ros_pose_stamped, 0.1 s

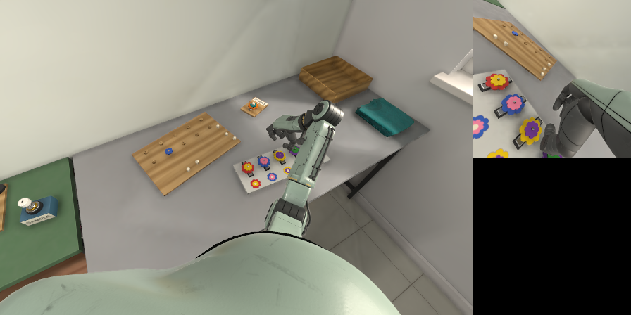R 683 95 66, 0 0 -100, 38 93 0, 20, tips 22 29 129, 23 84 131, 8 53 90, -13 48 80. Base. Head 24 54. Camera 97 30 740, 54 24 -81, 41 -91 0
pose: {position: {x: 0.6826, y: 0.0948, z: 0.0656}, orientation: {x: 0.193, y: 0.981, z: 0.000, w: 0.002}}
gripper: {position: 0.0198}
thumb: {thumb_x: 0.0217, thumb_y: 0.0294, thumb_z: 0.1290}
index: {index_x: 0.0226, index_y: 0.0840, index_z: 0.1309}
middle: {middle_x: 0.0082, middle_y: 0.0527, middle_z: 0.0897}
ring: {ring_x: -0.0132, ring_y: 0.0483, ring_z: 0.0798}
base: {forward: 0.0000, left: 0.0000, turn_left: 0.000}
head: {pan: 0.420, tilt: 0.944}

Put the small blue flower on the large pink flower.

pose: {position: {x: 0.6590, y: 0.1447, z: 0.0677}, orientation: {x: 0.201, y: 0.980, z: 0.000, w: -0.002}}
gripper: {position: 0.0195}
thumb: {thumb_x: 0.0218, thumb_y: 0.0292, thumb_z: 0.1291}
index: {index_x: 0.0227, index_y: 0.0836, index_z: 0.1309}
middle: {middle_x: 0.0083, middle_y: 0.0527, middle_z: 0.0890}
ring: {ring_x: -0.0132, ring_y: 0.0486, ring_z: 0.0794}
